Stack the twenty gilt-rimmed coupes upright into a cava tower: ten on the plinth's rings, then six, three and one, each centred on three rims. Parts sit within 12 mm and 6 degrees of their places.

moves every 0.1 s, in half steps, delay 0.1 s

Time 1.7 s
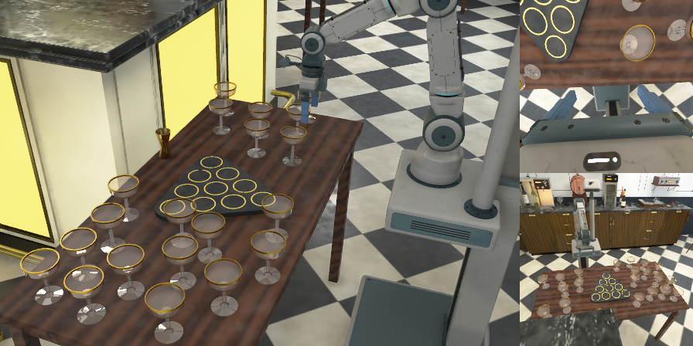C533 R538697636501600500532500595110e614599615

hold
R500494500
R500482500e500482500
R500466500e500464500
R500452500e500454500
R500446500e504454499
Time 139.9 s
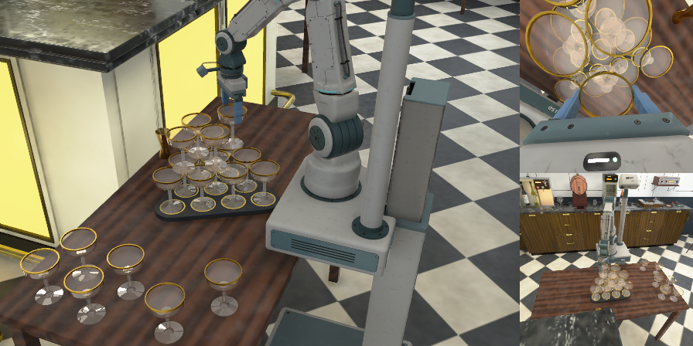C533 R478694624500600499458501591085e533580583

hold
hold
R493508494
R490516491
R490520491
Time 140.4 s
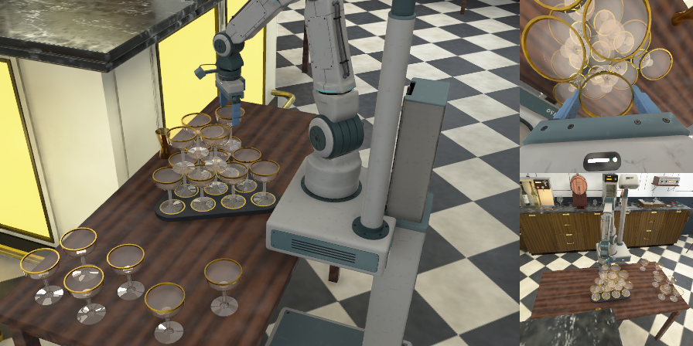C533 R477695624500600500458500591085e532581583

R493516492
R496512495
R499508498
R502504499
hold
hold
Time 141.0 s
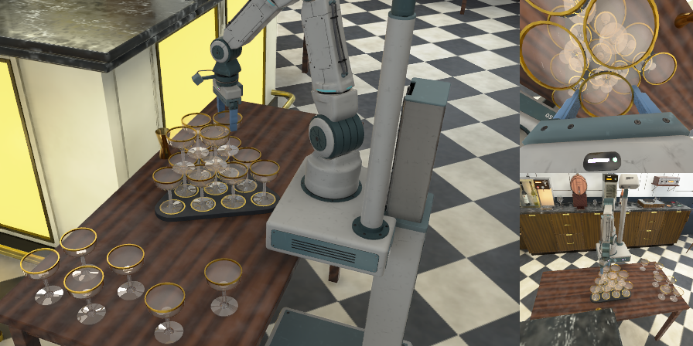C533 R475698622500600500458500591085e530581585

R500498500
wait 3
R500500500500500500512
hold
hold
R500494500
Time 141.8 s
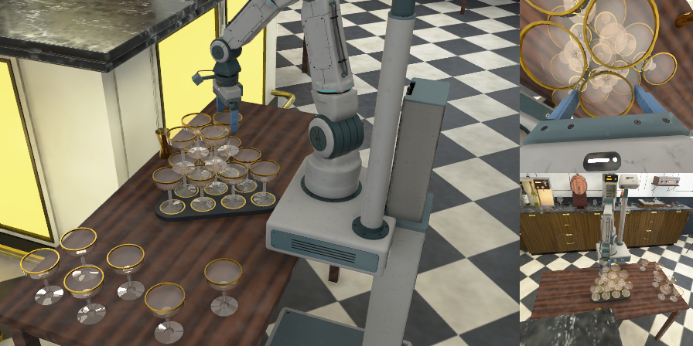C533 R475698622500600500458500591097e530581585

R502486499
R502468499
R499452498500500500509
R489452487
R475464469
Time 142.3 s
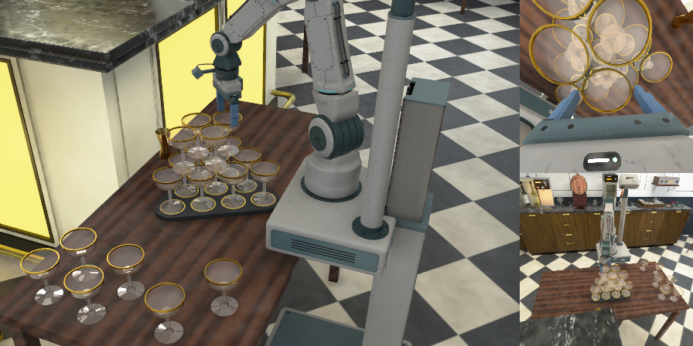C533 R475691622500600500458500591106e533580580

R456476449500502500500
R441482433500504500500
R432488421500508500500
R429492418500512500500
R429496418500512500500
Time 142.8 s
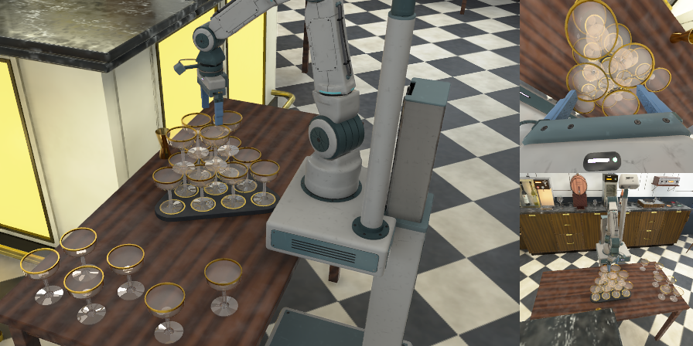C533 R461685606500600500462500593106e530580578

R429500418500512500500
R429506418498512501500
R429508418498514501500
R432512419498514501500
R432514419500512500500
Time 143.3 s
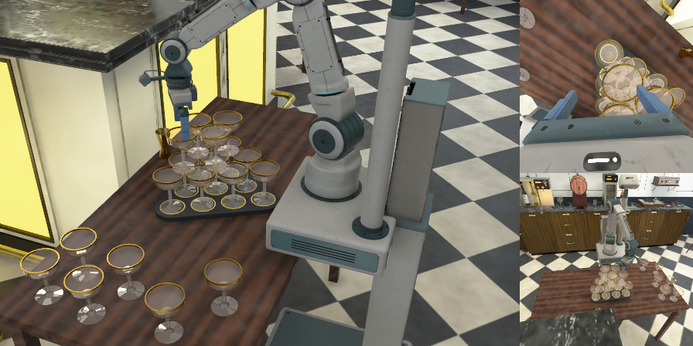C533 R442686584500600500474500596106e517584579

R430518420500512500500
R430522420500512500500
R432526421498512501500
R433530423499512503500
R433534423501514502500
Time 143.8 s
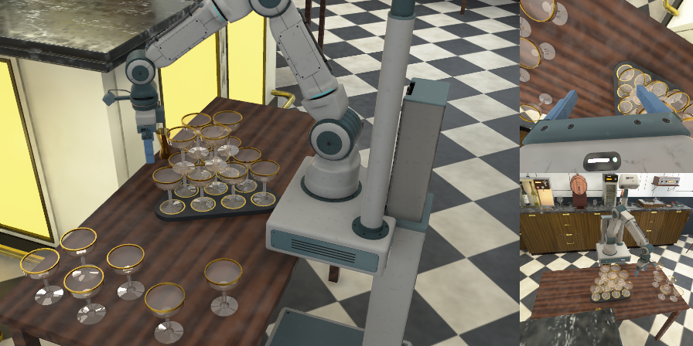C533 R424692563501600500485500599106e498592576

R433538423500514500500
R434542425498512501500
R437544428499512503500
R439548427501512502500e435560466
R440552429500512500500
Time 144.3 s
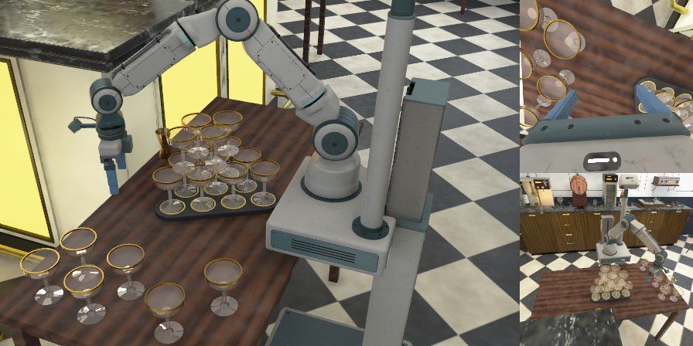C533 R407703543500600500497500600106e479606567

R439556432498512501500
R441558433498510501500
R447554437501506502500
R453550446501504502500
R466538462
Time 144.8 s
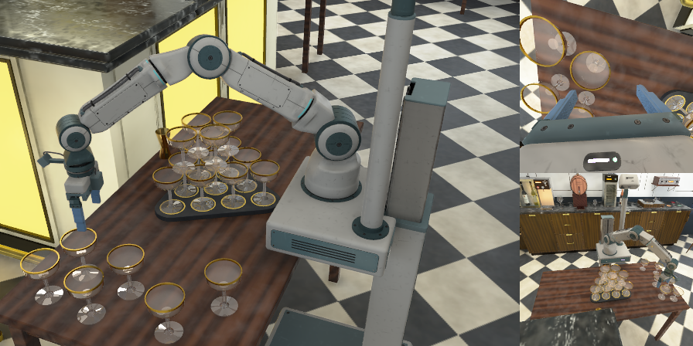C533 R391718525500600500505500600106e465626555

R478526477
R489512489
hold
hold
R500498500
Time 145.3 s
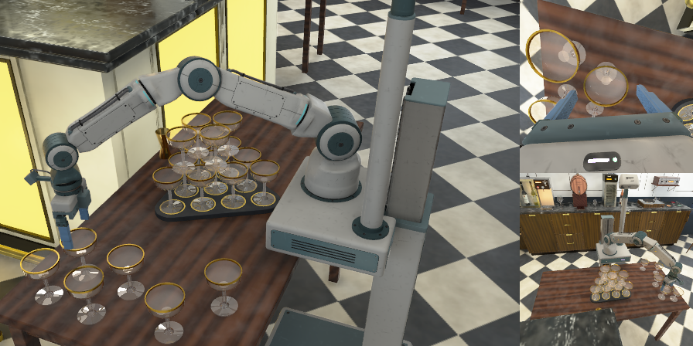C533 R387723521500600500506500600106e463631552

hold
R500502500
R498512501
R498526501
R497536499
R497538499
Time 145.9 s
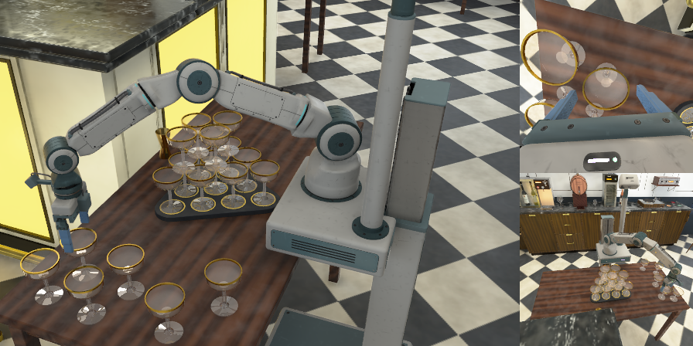C533 R387727520500600500506500600106e462634552

R500532500
R501520502
hold
R500502500
R500500500500500500477
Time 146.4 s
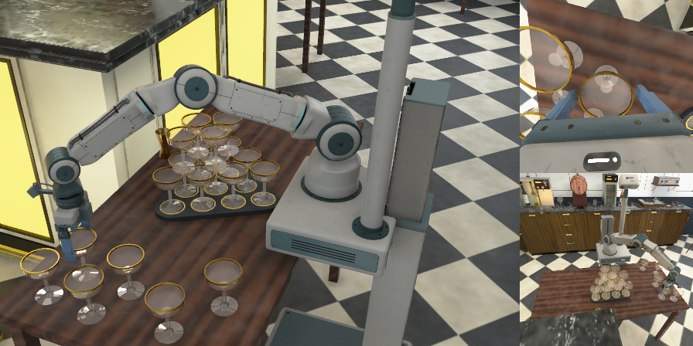C533 R387732521500600500506500600106e461637552

hold
hold
hold
hold
R500492500
R501480502
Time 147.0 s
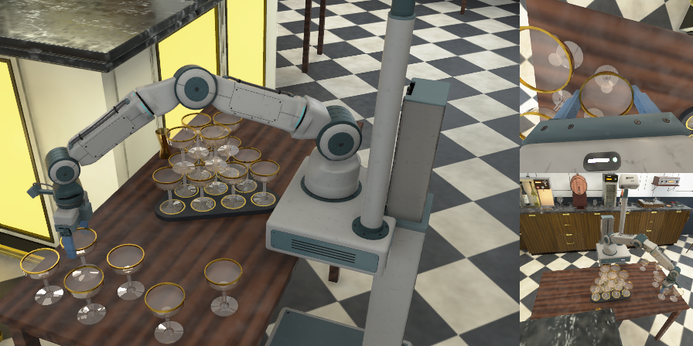C533 R387732520500600500506500600085e461637552

R503460514
R509440533500502500500
R516432558500506500500
R523436581500512500500
R527444595500518500500
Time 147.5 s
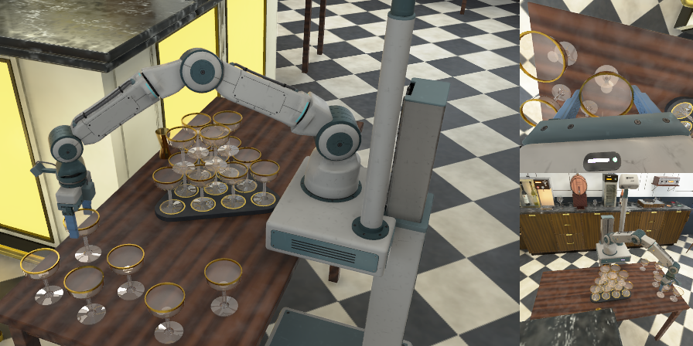C533 R390718532500600500510500599085e466624559

R528448599500522500500
R531452600500526500500
R531456602500526500500
R532458603500526500500e540458551
R533460601499526498500e539462549
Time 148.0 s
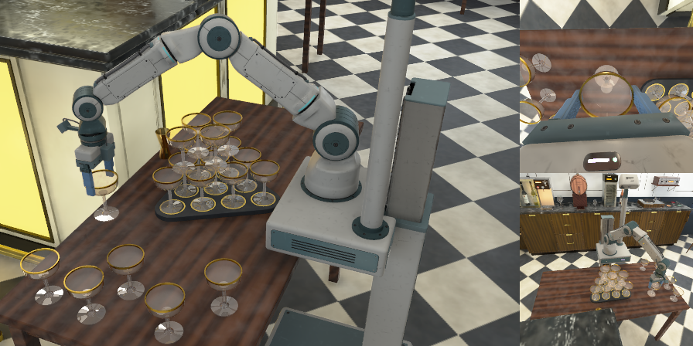C533 R397707556499600500530500595085e475612569

R534462603499526498500
R534462603500524500500
R536464602500524500500
R538466601502526499500
R540470602502526499500
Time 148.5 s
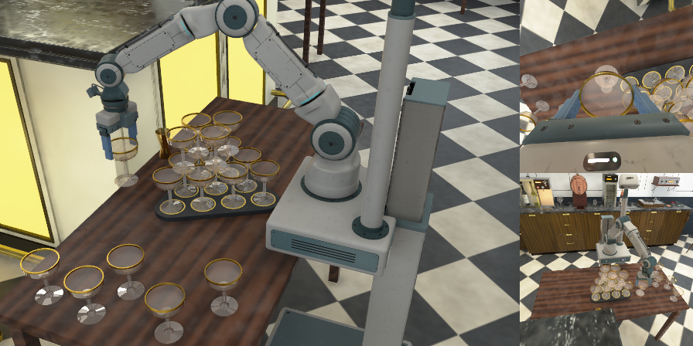C533 R406698583500600499552501586085e485603581

R540470602500526500500
R543472603500526500500
R545474603500526500500
R546476600500524500500
R548478599500524500500
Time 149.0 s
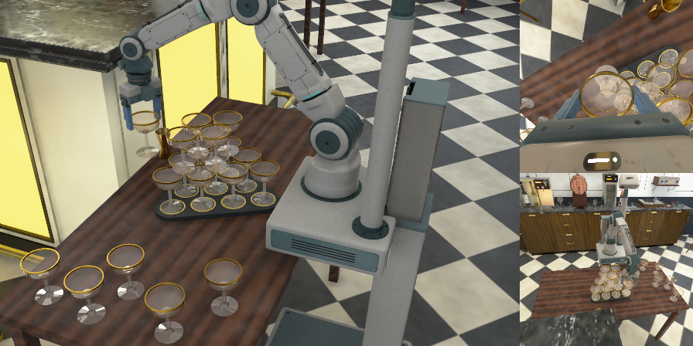C533 R419690613500600500572501569085e497597590

R556482598502526499500
R562486596502526499500
R568488589500526500500
R574494585500526500500
R585504569500524500500
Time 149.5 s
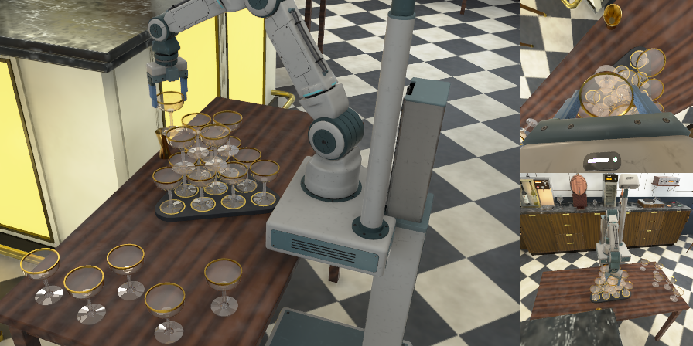C533 R433687635500600500585500552085e503594595

R596514552500520500500e547482511
R595522529499514498500
R587526509
R564522492502502499500
R541516488
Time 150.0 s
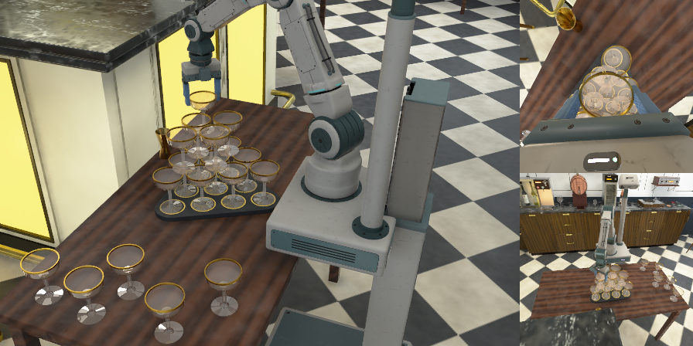C533 R457693644500600500591500540085e515590596

R520508492
hold
hold
hold
hold
R501506497
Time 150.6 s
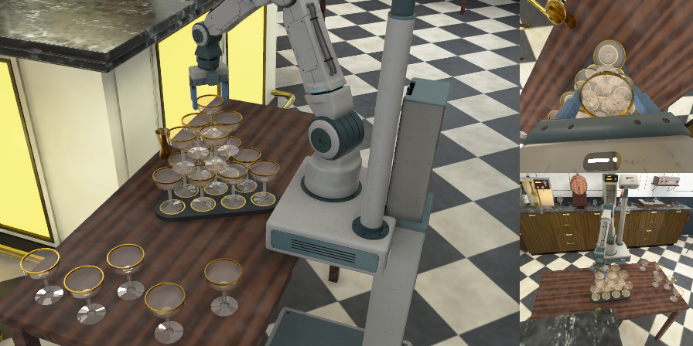C533 R461694643500600500592500540085e517588594

R502514493
R502516493
R502514495
R501510497
R501506497
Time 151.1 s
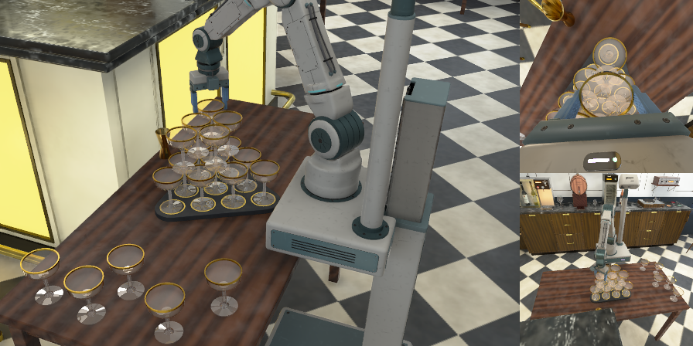C533 R461698642500600500592500540085e516588595

R500502500
R500500500
hold
hold
R500502500498500501512
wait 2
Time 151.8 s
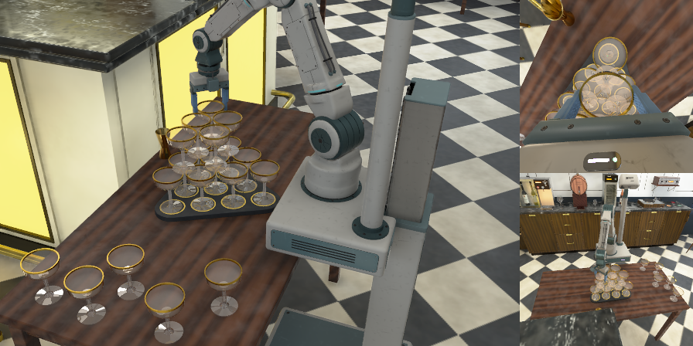C533 R461699642500600500592500540097e516589596

hold
R502492499
R502480499
R499466498
R499452498
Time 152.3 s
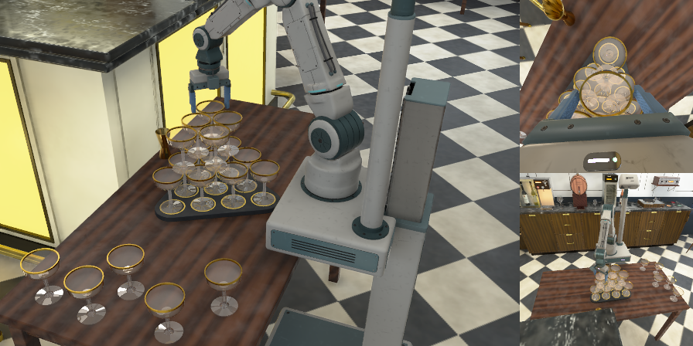C533 R461696642500600500592500540097e517588595

R496452484500500500509
R491464461
R484478431500496500500
R477484410500490500500
R474488396500484500500
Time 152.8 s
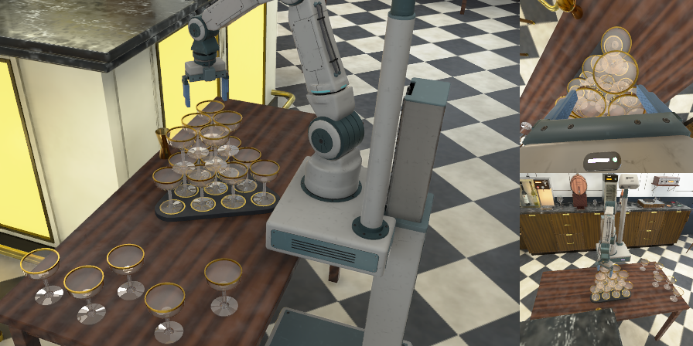C533 R459687631500600500591500542106e521585588

R474492390500478500500
R474496390499474498500
R472498391499474498500
R472500391500474500500
R472502391500476500500
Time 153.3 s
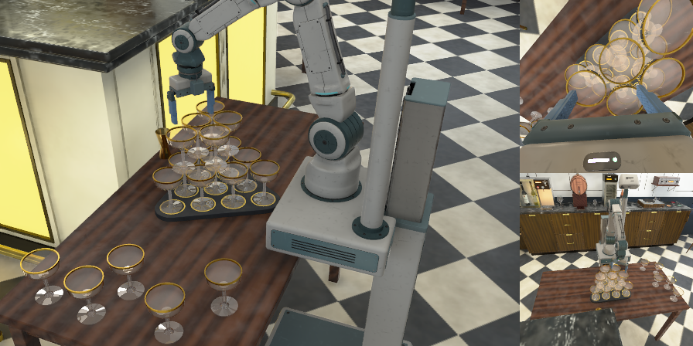C533 R451685600500600500578500562106e523582577

R472508391498476501500
R470512391498474501500
R469516394500474500500
R469520394500476500500
R469526394498476501500
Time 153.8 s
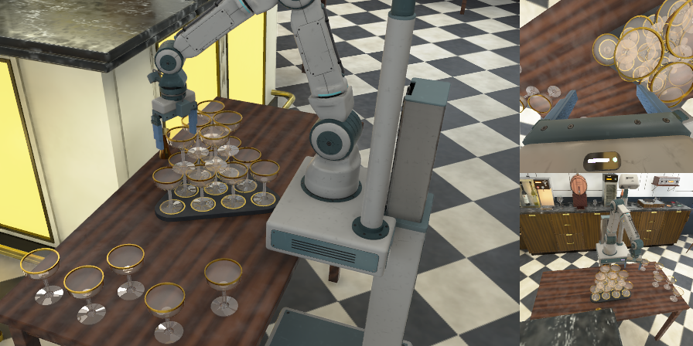C533 R443689571500600500562500578106e517583572

R468530397498474501500
R467534399500474500500e443522492
R465538400500474500500
R466542402498476501500
R466546404498476501500
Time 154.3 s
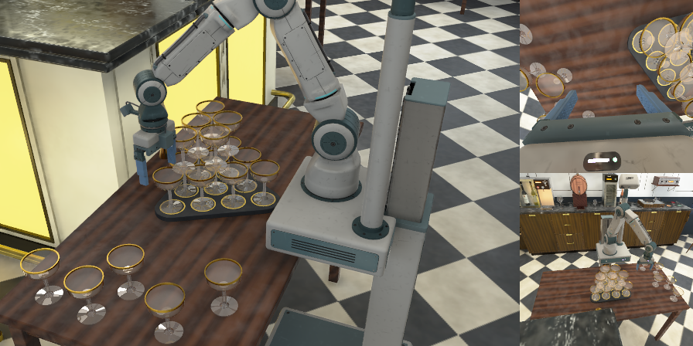C533 R435697546500600500544500590106e505587569

R466550404500474500500
R465554406500474500500
R466556408499476503500
R467558412499478503500
R470556417500484500500
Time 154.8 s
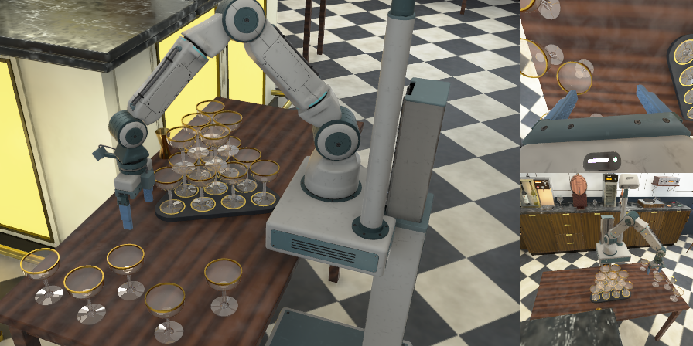C533 R425713519500600500521500598106e484602558

R472552425500490500500
R478542440
R486528460
R492514480
R495504493
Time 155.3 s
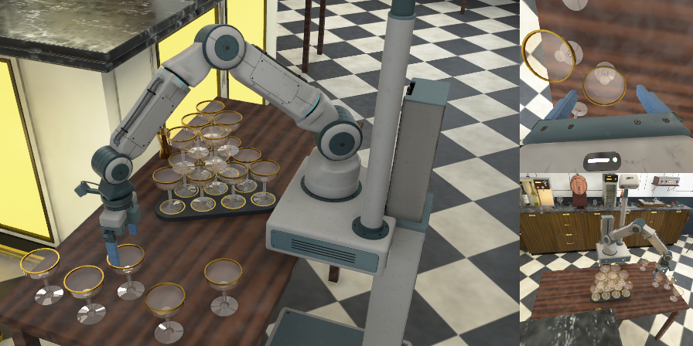C533 R420722505500600500516500599106e476611549

hold
hold
hold
R503512501
R503524501
R502536499
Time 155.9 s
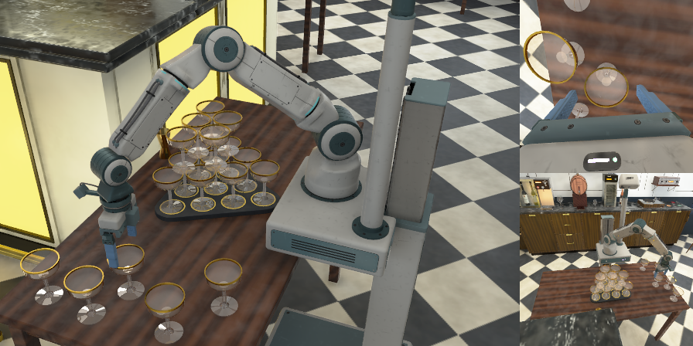C533 R420724505500600500516500599106e475613548

R500540500
R501534502
R500522500
R500510500
hold
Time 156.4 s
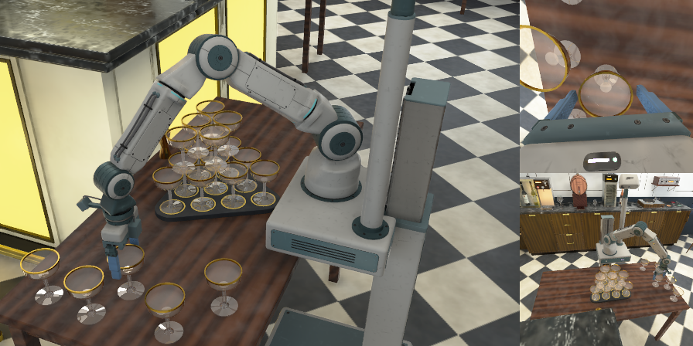C533 R420732505500600500516500599106e473617547

hold
R500498500500500500477
hold
hold
hold
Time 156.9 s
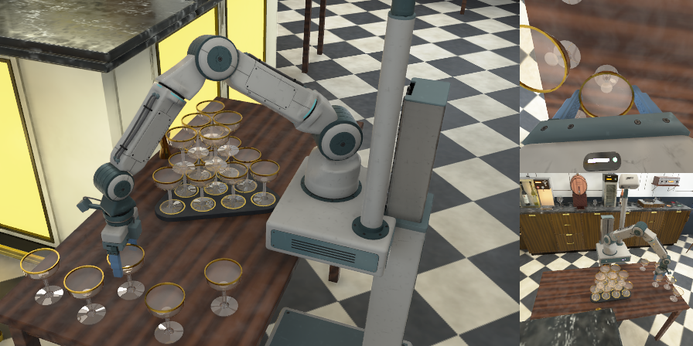C533 R420732505500600500516500599087e473617547

R500498500
R500490500
R503476503
R513458516e518470523
R525444531
R542440552500502500500
R556444566
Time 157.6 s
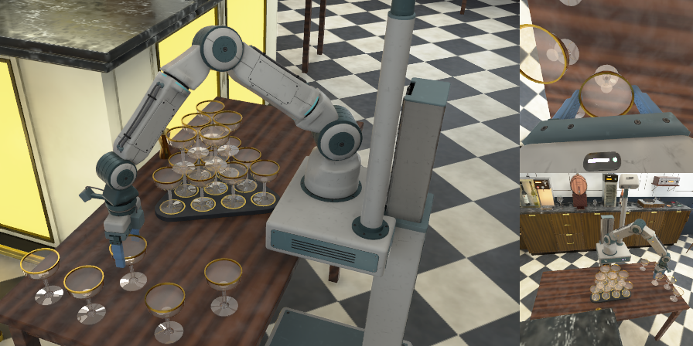C533 R423723509500600500517500599087e479607553

R562448576500504500500
R564452580
R566454579500504500500
R565456578499504498500
R565458578501506497500
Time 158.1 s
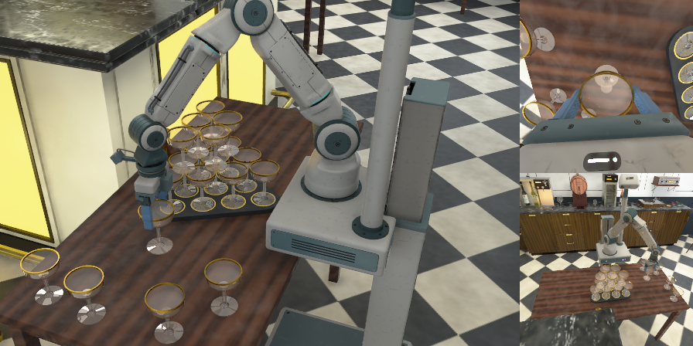C533 R438711528499600500519500598087e494594562

R566458579
R569458578500504500500
R569458578500504500500
R569460578502504499500
R571460575502504499500
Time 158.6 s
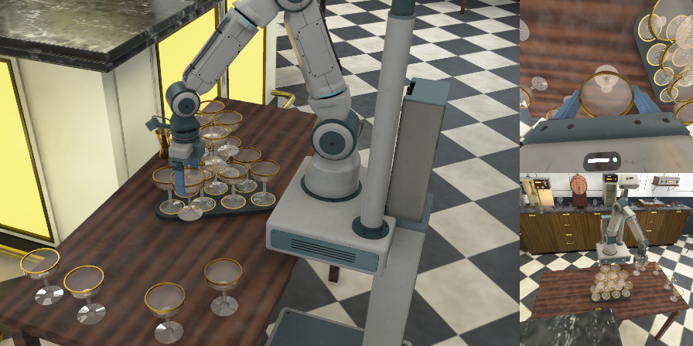C533 R456700548500600499524501597087e518582568

R571462575500504500500
R571462575500506500500
R571466577
R570470580502504499500
R570476584502504499500
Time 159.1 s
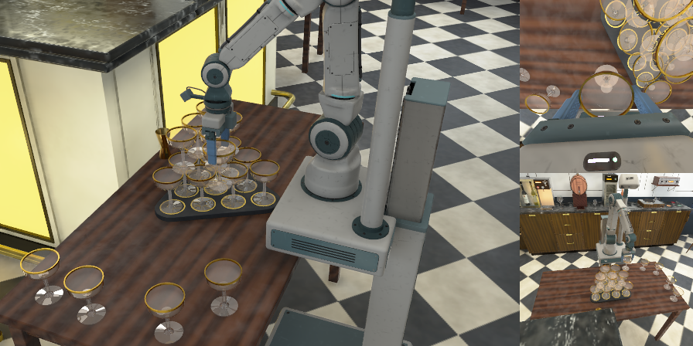C533 R477690570499600500528501596087e548577560

R565484588501504497500
R558496593499504498500
R548508595500504500500
R532520591
R516528580502502499500
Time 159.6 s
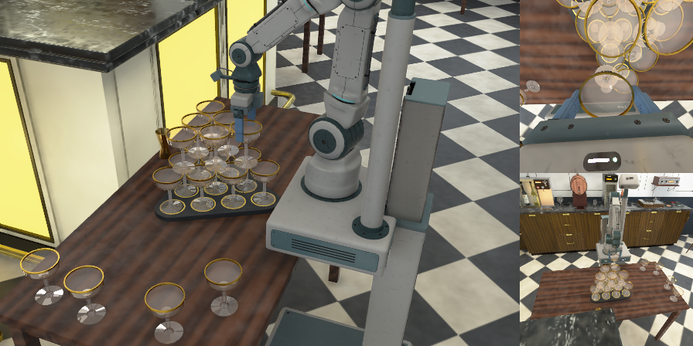C533 R492689594499600499531501595087e552577559

R503526557
R496518534
R496508517
hold
hold
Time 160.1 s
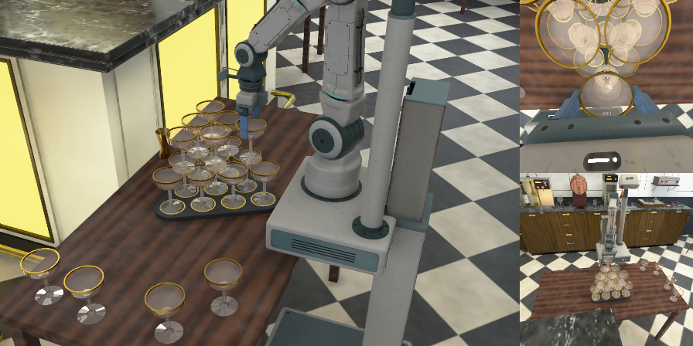C533 R493694604500600500532500595087e546577565

hold
hold
hold
R497498499
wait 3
R494508502
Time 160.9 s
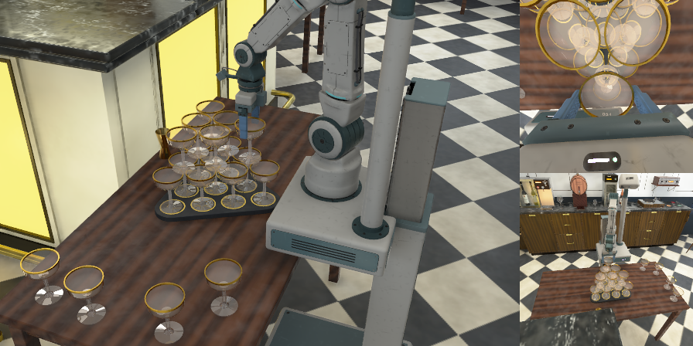C533 R493694604500600500532500595087e546577565

R490518502
R488520503
R494516500
R498510501
R500508500
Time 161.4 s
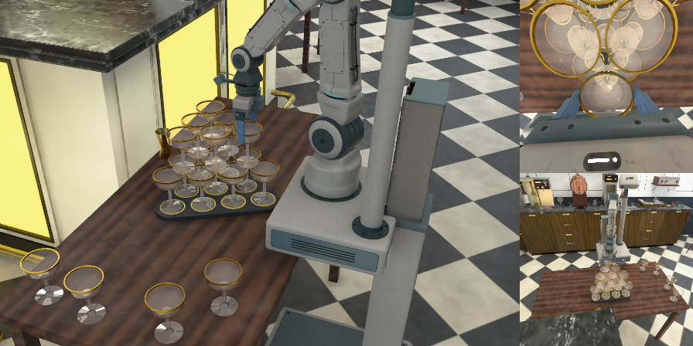C533 R491698605500600500532500595087e542577568

hold
hold
R500498500
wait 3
R500500500500500500510
hold
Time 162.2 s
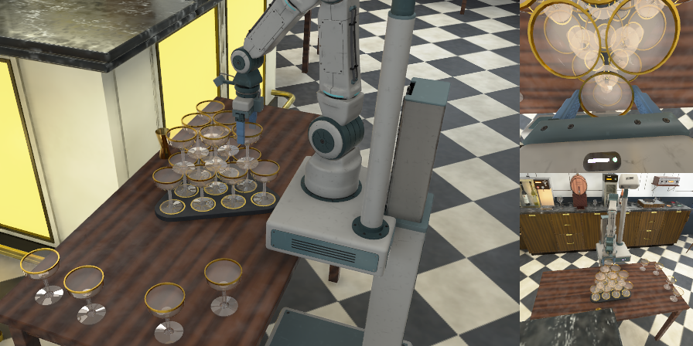C533 R491699605500600500532500595097e541577568

hold
R500492500
R500484500
R500468500
R499452498500500500509
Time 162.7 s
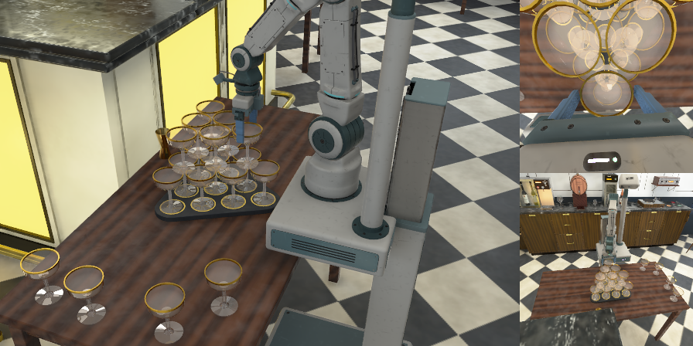C533 R490695605500600500532500595097e544577566

R490454485
R476468466
R460480443499498498500
R446486424500496500500
R440494414500494500500
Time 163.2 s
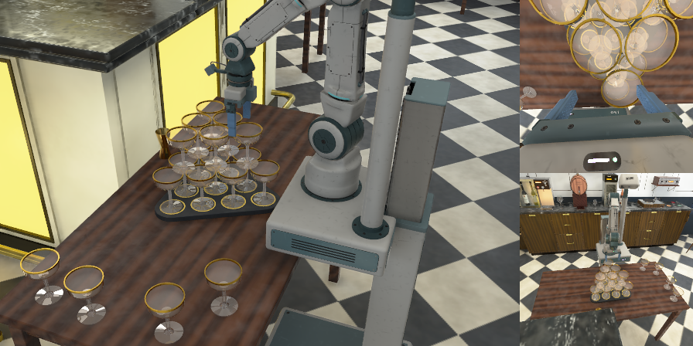C533 R483687594500600500530500595106e547577562

R438500413500492500500
R436506414498490501500
R435510412498490501500
R435512412498490501500
R436516414498492501500
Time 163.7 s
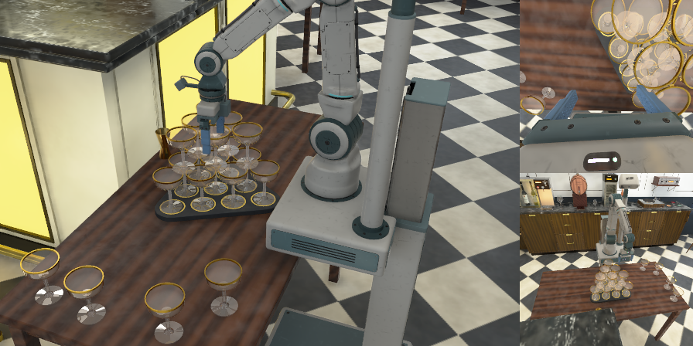C533 R466688570500600500522500597106e537578565

R436520415498492501500
R437522415500490500500
R436524415500490500500
R436528415498490501500
R437530417498490501500
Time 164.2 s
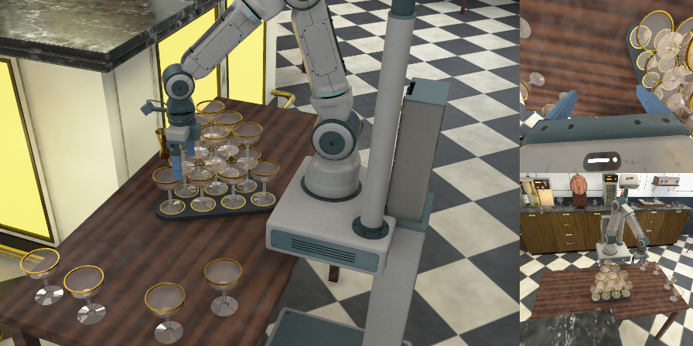C533 R449694548501600500514500599106e516583567

R437530417499490503500
R437532417501492502500
R438532419500492500500
R436534420498490501500
R436534420498490501500
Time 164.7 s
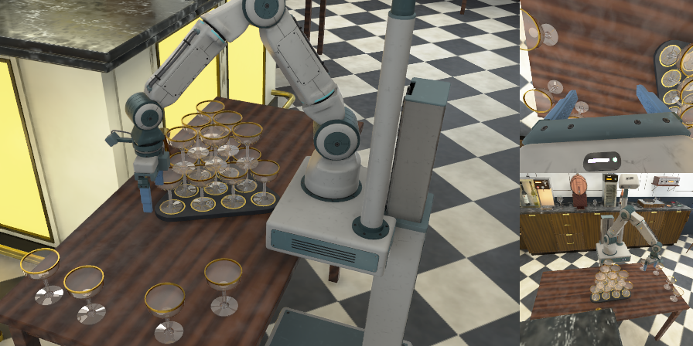C533 R432703526501600500506500600106e494594561

R438536419499490503500
R439536421501492502500
R439536421500492500500
R439536421498490501500
R436538420499490503500
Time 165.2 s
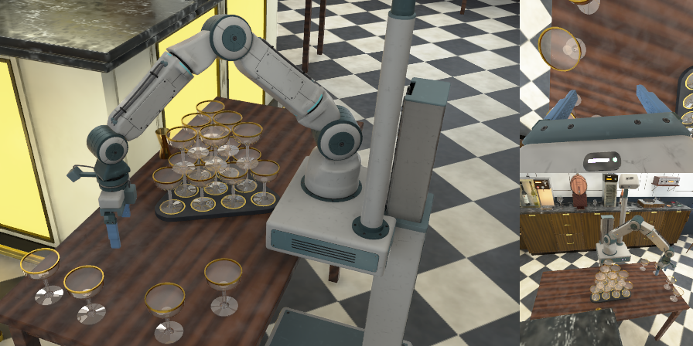C533 R415713504501600500497500600106e477610549

R439536421501492502500e448582450
R443534428
R450532438498498501500
R463524455
R477514470
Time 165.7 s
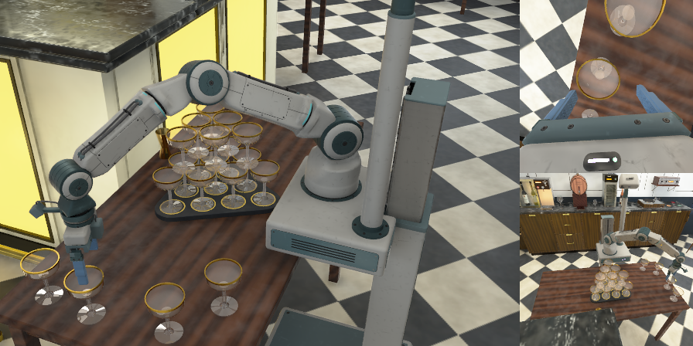C533 R402721487501600500493500600106e468628538

R490506485
hold
hold
hold
hold
R498510501
